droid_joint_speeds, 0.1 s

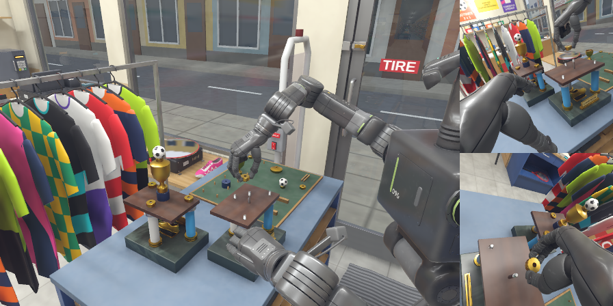R joints 119 39 -101 106 83 -70 57, 493 -110 1179, 0 0 -100, 97 22 0, 18, tips 15 29 124, 23 62 125, 5 61 125, -10 42 56, -22 41 51. L joints 53 51 -31 97 109 -67 -12, 475 174 1137, -10 -56 -82, -64 67 -38, 96, tips 15 12 123, 21 -106 124, 4 -106 125, -13 -107 122, -28 -104 102. Torso joints 353. Base. Camera 563 691 1606, -3 -91 -40, -100 3 0

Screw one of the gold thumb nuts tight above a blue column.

[-0.14, -0.49, 0.06, -0.28, -0.01, 0.16, -0.07, 0.97, 0.000, 0.000, 0.000, 0.000, 0.000, 0.000, 0.000, 0.000, 0.000, 0.000, 0.000, 0.000, 0.000, 0.000, 0.000, 0.00, 0.00, 0.00, 0.00, 0.00, 0.00, 0.00, 0.00, 0.000, 0.000, 0.000, 0.000, 0.000, 0.000, 0.000, 0.000, 0.000, 0.000, 0.000, 0.000, 0.000, 0.000, 0.000, 0.002, 0.000, 0.000, 0.00]
